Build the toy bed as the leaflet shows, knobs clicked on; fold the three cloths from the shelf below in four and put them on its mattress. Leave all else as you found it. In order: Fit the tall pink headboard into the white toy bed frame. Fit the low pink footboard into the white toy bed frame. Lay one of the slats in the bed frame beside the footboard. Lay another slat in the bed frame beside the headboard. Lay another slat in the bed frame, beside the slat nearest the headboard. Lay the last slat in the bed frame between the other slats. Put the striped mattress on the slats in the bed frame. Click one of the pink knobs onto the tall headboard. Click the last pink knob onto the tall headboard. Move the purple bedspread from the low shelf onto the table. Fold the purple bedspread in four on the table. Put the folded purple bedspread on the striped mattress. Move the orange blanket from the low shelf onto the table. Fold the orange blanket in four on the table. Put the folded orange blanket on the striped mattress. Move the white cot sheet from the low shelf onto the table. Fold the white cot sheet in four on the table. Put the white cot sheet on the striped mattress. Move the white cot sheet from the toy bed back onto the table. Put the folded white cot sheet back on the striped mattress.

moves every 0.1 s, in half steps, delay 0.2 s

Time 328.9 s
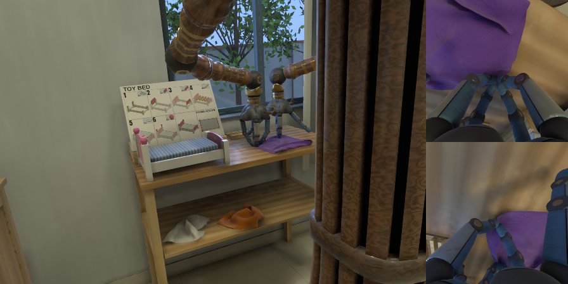C515 R573589599500600500487500401000t500492679i643500661m501509680r354500658e656487544 L540588571500600499496499400009t500515680i515500679m500487680r488500681e472490497

R499504497t500508497m499488495r502500501 Li500499500m500507501r503500498
Rt500516489i499500501m499475486r507500506 Lt500492496i491499495m501511493r514500493
R499506497t500524483i495500504m499463477r508500506 L499506494500500500500t500484491i480499488m501520483r525499486
Rt500524483i492500506m499463476r508500506 Lt500478487i471499481m500529475r533499478
R499504497i492500506r508500506 Lm500529478
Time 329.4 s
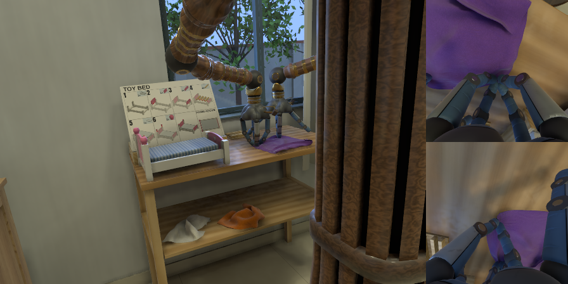C515 R573588599499600499487499401000t500493681i641500662m501506682r358500661e657487544 L540588571500600500496500400003t500514679i514501678m500492681r488501680e472490497

Ri492500506r508500505
Ri492500505r508500505 Lt500482488
Ri495500503r508500505
R498500499r508500505 L499500497
R498496499i495500503r508500505 L499496497
